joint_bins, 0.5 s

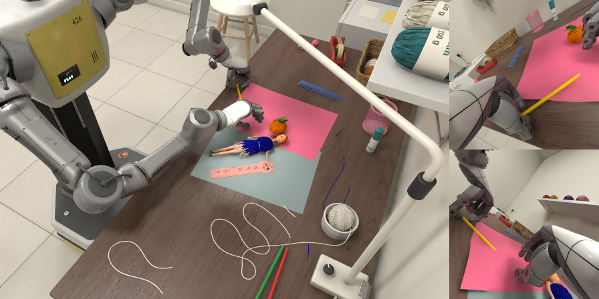R joints 55 17 -80 89 -11 -24 74, 587 244 26, 29 51 -81, 41 70 58, 23, tips 15 31 134, 25 71 135, 7 70 135, -11 71 132. L joints 27 86 -64 141 21 -81 114, 458 403 4, -1 0 -100, -81 -59 1, 9, tips 17 -33 122, 18 -69 123, 6 -47 80, -11 -44 71. Torso joints 605. Camera 904 -530 833, -31 58 -76, 88 48 0

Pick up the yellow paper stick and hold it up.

128 128 128 128 128 128 128 83 128 128 128 128 128 128 128 128 128 128 128 128 128 128 128 128 128 128 128 0 129 122 128 129 134 128 128 128 128 128 128 128 128
